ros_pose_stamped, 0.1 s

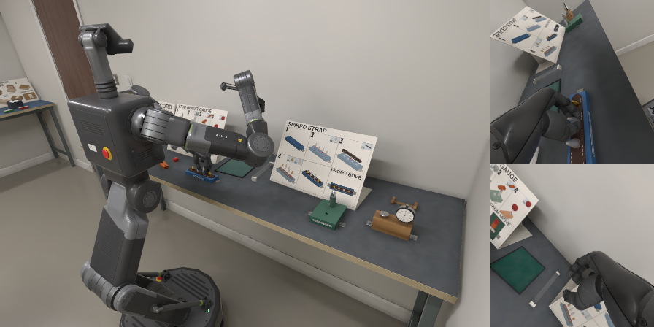R 479 -252 302, 0 1 -100, 97 25 0, 24, tips 15 27 124, 24 66 125, 7 66 125, -10 40 66, -21 39 59. L 353 -18 41, 0 1 -100, -38 93 1, 5, tips 16 -36 124, 24 -55 126, 6 -58 124, -10 -42 56, -22 -41 52. Base. Camera -498 -951 699, 70 55 -45, 58 -81 -7
right_pose: {position: {x: 0.4788, y: -0.2521, z: 0.3016}, orientation: {x: -0.611, y: -0.791, z: -0.001, w: 0.002}}
right_gripper: {position: 0.0237}
right_thumb: {thumb_x: 0.0145, thumb_y: 0.0274, thumb_z: 0.1243}
right_index: {index_x: 0.0236, index_y: 0.0661, index_z: 0.1252}
right_middle: {middle_x: 0.0067, middle_y: 0.0661, middle_z: 0.1252}
right_ring: {ring_x: -0.0101, ring_y: 0.0399, ring_z: 0.0661}
right_little: {little_x: -0.0211, little_y: 0.0388, little_z: 0.0592}
left_pose: {position: {x: 0.3534, y: -0.0181, z: 0.0411}, orientation: {x: -0.193, y: 0.981, z: 0.007, w: 0.003}}
left_gripper: {position: 0.0053}
left_thumb: {thumb_x: 0.0159, thumb_y: -0.0361, thumb_z: 0.1243}
left_index: {index_x: 0.0243, index_y: -0.0548, index_z: 0.1256}
left_middle: {middle_x: 0.0062, middle_y: -0.0582, middle_z: 0.1245}
left_ring: {ring_x: -0.0097, ring_y: -0.0419, ring_z: 0.0564}
left_little: {little_x: -0.0218, little_y: -0.0410, little_z: 0.0516}
base: {forward: 0.0000, left: 0.0000, turn_left: 0.000}

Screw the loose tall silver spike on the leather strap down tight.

right_pose: {position: {x: 0.4786, y: -0.2529, z: 0.3017}, orientation: {x: -0.611, y: -0.792, z: -0.002, w: 0.003}}
right_thumb: {thumb_x: 0.0147, thumb_y: 0.0274, thumb_z: 0.1243}
right_ring: {ring_x: -0.0103, ring_y: 0.0401, ring_z: 0.0656}
right_little: {little_x: -0.0216, little_y: 0.0386, little_z: 0.0589}
left_pose: {position: {x: 0.3530, y: -0.0187, z: 0.0399}, orientation: {x: -0.128, y: 0.992, z: 0.002, w: -0.001}}
left_gripper: {position: 0.0000}
left_thumb: {thumb_x: 0.0161, thumb_y: -0.0458, thumb_z: 0.1214}
left_index: {index_x: 0.0222, index_y: -0.0486, index_z: 0.1232}
left_middle: {middle_x: 0.0062, middle_y: -0.0551, middle_z: 0.1235}
left_ring: {ring_x: -0.0098, ring_y: -0.0414, ring_z: 0.0564}
left_little: {little_x: -0.0211, little_y: -0.0404, little_z: 0.0523}
base: {forward: -0.0001, left: 0.0000, turn_left: 0.000}
